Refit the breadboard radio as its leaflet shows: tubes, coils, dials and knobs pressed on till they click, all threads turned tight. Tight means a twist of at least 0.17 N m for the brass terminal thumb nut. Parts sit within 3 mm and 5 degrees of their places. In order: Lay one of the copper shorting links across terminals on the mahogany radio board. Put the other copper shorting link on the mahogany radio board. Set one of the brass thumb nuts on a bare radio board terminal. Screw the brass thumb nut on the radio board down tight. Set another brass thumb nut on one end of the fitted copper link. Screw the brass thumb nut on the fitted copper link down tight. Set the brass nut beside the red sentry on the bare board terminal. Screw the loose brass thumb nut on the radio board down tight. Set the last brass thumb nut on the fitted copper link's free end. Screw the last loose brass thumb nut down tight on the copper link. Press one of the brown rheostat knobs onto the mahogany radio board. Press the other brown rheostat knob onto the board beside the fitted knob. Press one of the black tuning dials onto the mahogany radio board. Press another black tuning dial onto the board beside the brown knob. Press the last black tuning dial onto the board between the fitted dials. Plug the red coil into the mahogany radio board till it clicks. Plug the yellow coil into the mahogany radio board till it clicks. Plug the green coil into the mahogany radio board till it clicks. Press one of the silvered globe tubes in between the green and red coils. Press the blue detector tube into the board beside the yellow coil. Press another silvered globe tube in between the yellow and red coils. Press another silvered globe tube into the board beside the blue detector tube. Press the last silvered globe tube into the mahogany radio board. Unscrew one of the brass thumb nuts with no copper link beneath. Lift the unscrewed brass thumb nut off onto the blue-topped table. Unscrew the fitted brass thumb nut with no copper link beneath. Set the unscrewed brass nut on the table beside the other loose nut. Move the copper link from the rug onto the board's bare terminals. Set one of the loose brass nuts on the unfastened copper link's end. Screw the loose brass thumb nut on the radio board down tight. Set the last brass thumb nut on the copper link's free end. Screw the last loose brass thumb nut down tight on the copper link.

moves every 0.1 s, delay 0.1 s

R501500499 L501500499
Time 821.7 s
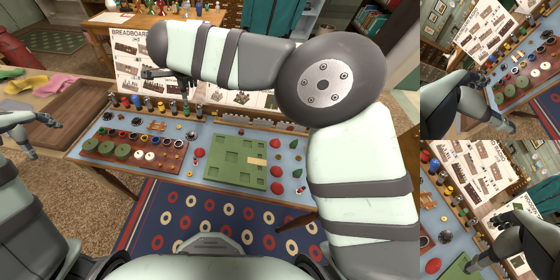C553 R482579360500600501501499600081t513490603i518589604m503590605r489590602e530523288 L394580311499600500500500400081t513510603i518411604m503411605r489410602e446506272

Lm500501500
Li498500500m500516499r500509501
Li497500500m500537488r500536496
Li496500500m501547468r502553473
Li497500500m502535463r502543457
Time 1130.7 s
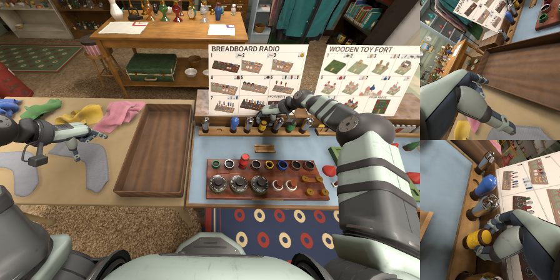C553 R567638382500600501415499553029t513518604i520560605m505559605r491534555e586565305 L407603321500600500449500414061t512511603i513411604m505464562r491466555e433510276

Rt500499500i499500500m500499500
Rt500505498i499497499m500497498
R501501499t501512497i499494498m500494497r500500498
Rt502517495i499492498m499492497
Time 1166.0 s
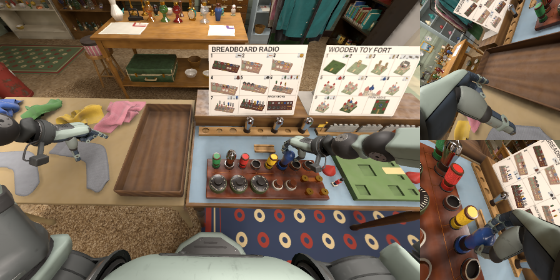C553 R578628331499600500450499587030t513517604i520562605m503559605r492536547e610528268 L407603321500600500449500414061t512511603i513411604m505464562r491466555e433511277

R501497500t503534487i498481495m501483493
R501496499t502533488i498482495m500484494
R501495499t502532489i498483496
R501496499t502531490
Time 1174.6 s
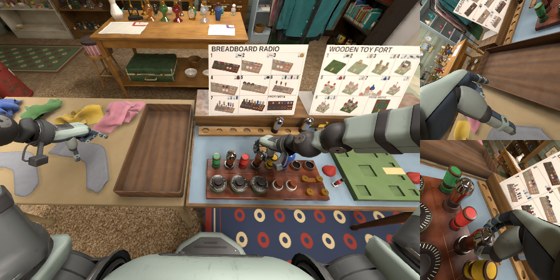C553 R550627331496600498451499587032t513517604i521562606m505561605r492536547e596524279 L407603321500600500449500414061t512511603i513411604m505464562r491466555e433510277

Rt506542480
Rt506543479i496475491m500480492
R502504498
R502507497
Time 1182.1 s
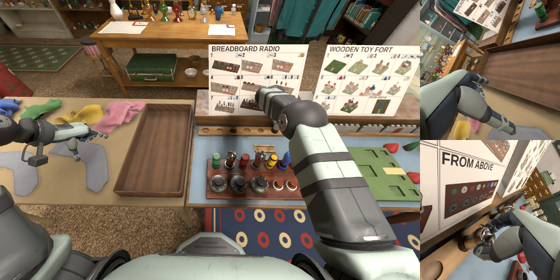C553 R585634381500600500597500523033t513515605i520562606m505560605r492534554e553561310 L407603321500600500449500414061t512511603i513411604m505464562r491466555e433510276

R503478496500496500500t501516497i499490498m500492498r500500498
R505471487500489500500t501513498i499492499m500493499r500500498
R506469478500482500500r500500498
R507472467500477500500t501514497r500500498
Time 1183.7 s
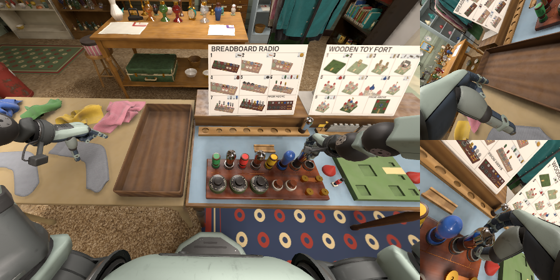C553 R591622330499600501527500596033t513515604i520561605m505559605r492536547e597517266 L407603321500600500449500414061t512511603i513411604m505464562r491466555e433510277

hold
hold
R503504500499500501500
R503508501
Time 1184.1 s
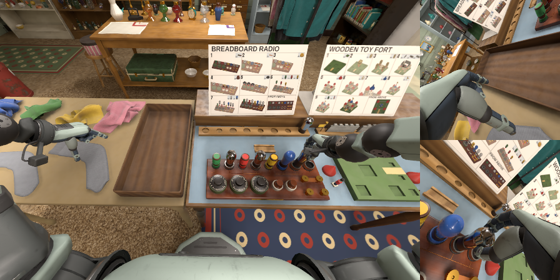C553 R592622330499600500526500597033t513515604i520561605m505559605r492536547e598517267 L407603321500600500449500414061t512511603i513411604m505464562r491466555e433510277

R502509501
R501508500
R501507499
R501507498
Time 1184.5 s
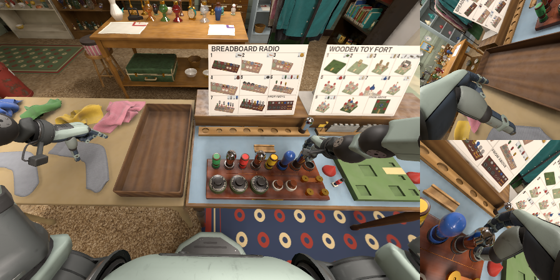C553 R592625330499600500526501597033t513515604i520561605m505559605r492536547e599519269 L407603321500600500449500414061t512511603i513411604m505464562r491466555e433510277

R502507499
R502506499
R501504499
hold
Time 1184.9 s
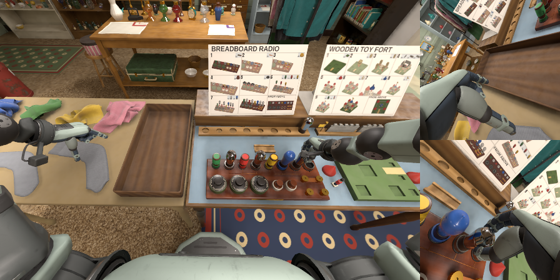C553 R592627330499600500526501597033t513515604i520561605m505559605r492536547e599520270 L407603321500600500449500414061t512511603i513411604m505464562r491466555e433510277

hold
hold
Rt502522495i498489498m500490497r500499501
Rt503532490i498483496m500485495
Rt503533489m500485494
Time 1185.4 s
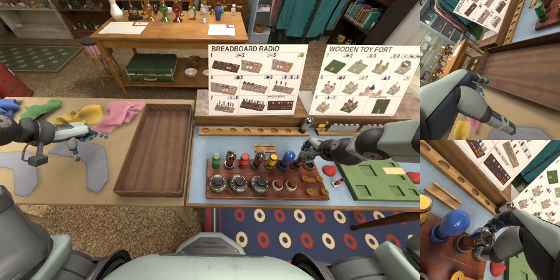C553 R592628330499600500526501597033t513515604i520561605m505559605r492536547e599520270 L407603321500600500449500414061t512511603i513411604m505464562r491466555e433510277

R502501499i498483495r500501500
R502504498
R501507497m499485494
R501508497
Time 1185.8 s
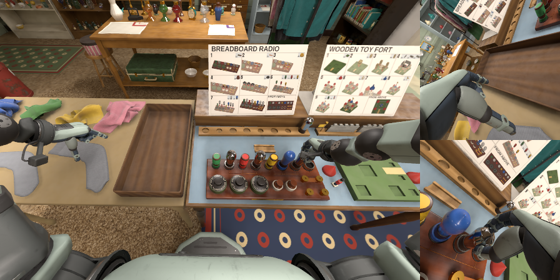C553 R592628330499600500526500597032t513516604i520561605m505559605r492537547e600521271 L407603321500600500449500414061t512511603i513411604m505464562r491466555e433510277

R500510496t504536486i498480494m499483493
R501510497t505540483i497478493m500481492
R502509497499500501500t505543480i497476492m500480491
hold
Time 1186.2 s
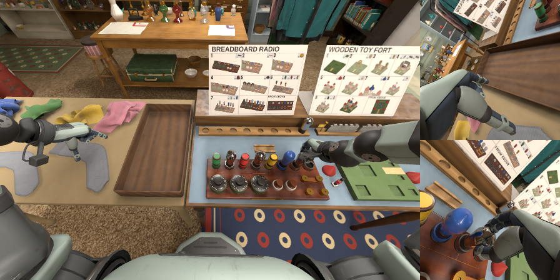C553 R592629331499600501526500597031t513516604i520561605m504559605r492537547e601522272 L407603321500600500449500414061t512511603i513411604m505464562r491466555e433510277

Rm500479490
hold
hold
R502504498t505540482i497476492m501480491
R502499499t505537485i498478493m501481492
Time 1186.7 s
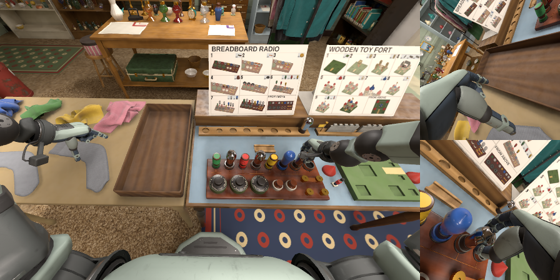C553 R592629330498600500526500597031t513517604i520561605m504559605r492537547e601522271 L407603321500600500449500414061t512511603i513411604m505464562r491466555e433510277

R502497500t504535487i498479494m500483493
R501496499t503533488i498481495m499484494
Rt502529491i497483496m499486495r500500499
Rt503531489i497482495m500485494
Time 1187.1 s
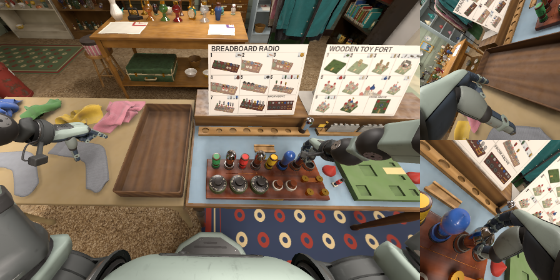C553 R592628330498600499526501597031t514517604i520562606m505559605r492537547e600521270 L407603321499600500449500414061t512511603i513411604m505464562r491466555e433510276

Rt503530490
hold
Rt502523494i499486497m500489496
R501498499t500508499i500495499m500496499
R501499499t500500499i500501500m500501500
Rt500500499
R501498499t500499500i499501500m500501500
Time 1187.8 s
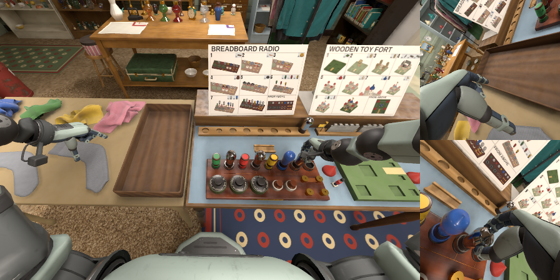C553 R592628330498600500526501597034t513515604i520563606m505561606r492537546e600521270 L407603321500600500449500414061t512511603i513411604m505464562r491466555e433510276

R501490499i500501500m500501500e494492495
R502480500500501500500t501497500i500503500m500503500
R506473507500506500500t500495500i500506500m500506500r500499503
R511473515500513500500t500494500i500508500m500508500r500498505
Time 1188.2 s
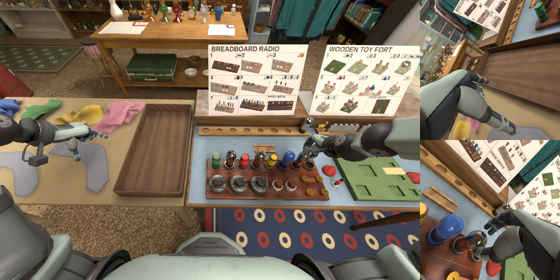C553 R592622331498600500527501596038t513513604i520565606m505563606r492537546e599518267 L407603321500600500449500414061t512511603i513411604m505464562r491466555e433510277

R516481529500519500500t499494500i500507499m500508499r500498506
R521491540500524500500t500497500i500503499m500505499r500498505
R524498546500526500500t500499500r500499504
R524500545500526500500i500499500
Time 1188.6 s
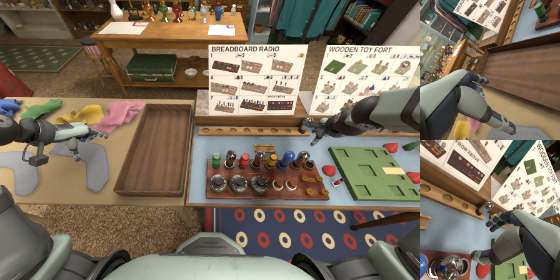C553 R599615345498600500554501584052t513507604i520572605m505571605r492534553e590515273 L407603321500600500449500414061t512511603i513411604m505464562r491466555e433510277

R524501544501526500500
R524502544501526500500r500500501
R524504544501525499500
R523505543500525499500
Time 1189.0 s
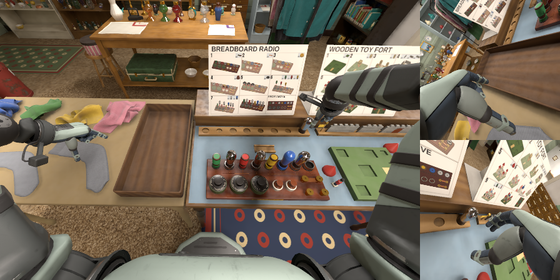C553 R610615364498600500582502558051t513507604i520571605m505572605r492534555e582526290 L407603321500600500449500414061t512511603i513411604m505464562r491466555e433510277

R520505538501522500500
R517505532501518500500e475553530
R513507523501513499500e479549522
R507510515501508499500e486541515
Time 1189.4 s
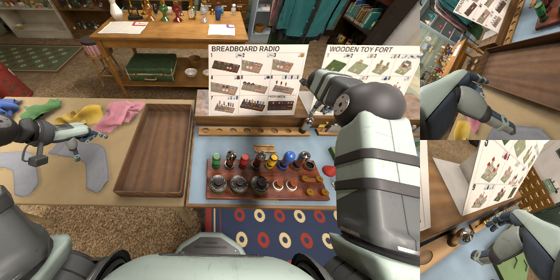C553 R619618379499600500596501529051t513507604i520571605m505572605r492534555e572552307 L407603321500600500449500414061t512511603i513411604m505464562r491466555e433510276

R505510507501505499500e492526507
R503506502
hold
hold
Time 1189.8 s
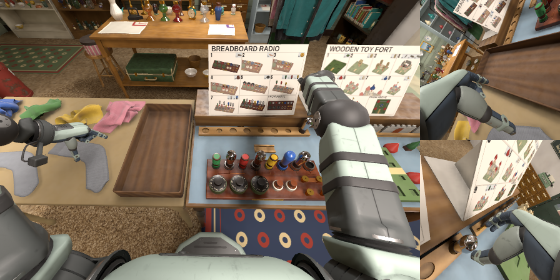C553 R620620381499600500597501524051t513507604i520571605m505572605r492534555e571559308 L407603321500600500449500414061t512511603i513411604m505464562r491466555e433510276

hold
hold
R501507499
R500514498
R500519497
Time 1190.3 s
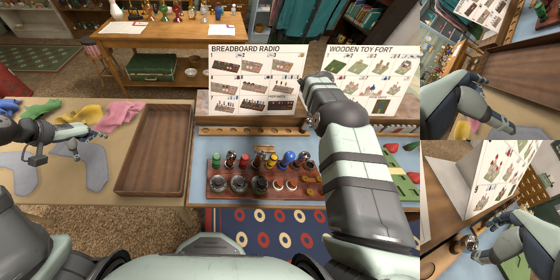C553 R620622381500600500597500524051t513507604i520571605m505572605r492534555e571559309 L407603321500600500449500414061t512511603i513411604m505464562r491466555e433510276

R501521498
R501522499
R501522499
R501516500
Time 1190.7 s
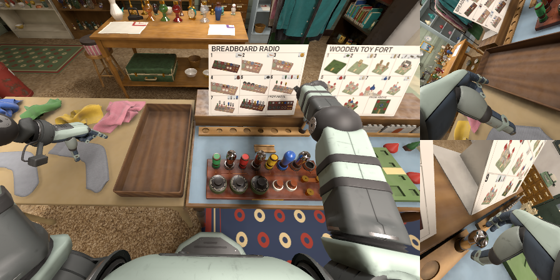C553 R619630381500600500597500524051t513507604i520571605m505572605r492534555e571564309 L407603321500600500449500414061t512511603i513411604m505464562r491466555e433510276

R501511499
R501505499
hold
hold
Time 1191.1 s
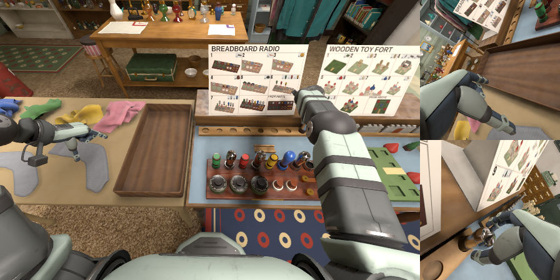C553 R619634381500600500597500524051t513507604i520571605m505572605r492534555e571567309 L407603321500600500449500414061t512511603i513411604m505464562r491466555e433510276

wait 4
R501501500
hold
hold
hold
R501501498t500504500i500496500m500497500
